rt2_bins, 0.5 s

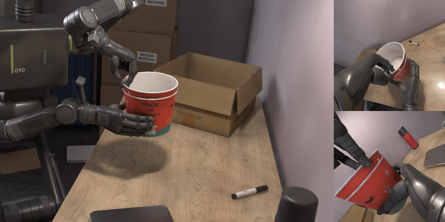R 554 213 1007, 0 100 -4, 100 0 1, 96, tips 15 -24 117, 23 115 117, 6 114 120, -11 111 120, -28 109 99. L 535 161 1105, 3 14 -99, -24 -96 -14, 0, tips 15 -39 124, 25 -52 125, 6 -51 125, -10 -43 56, -22 -41 51. Camera 1668 -411 1556, -78 50 -39, 51 86 9

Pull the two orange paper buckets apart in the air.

0 128 129 111 127 129 128 56 131 137 129 127 120 132 127 122 132 127 123 129 128 124 131 128 128 143 128 128 128 255 128 128 128 128 129 127 128 128 128 128 128 128 128 128 128
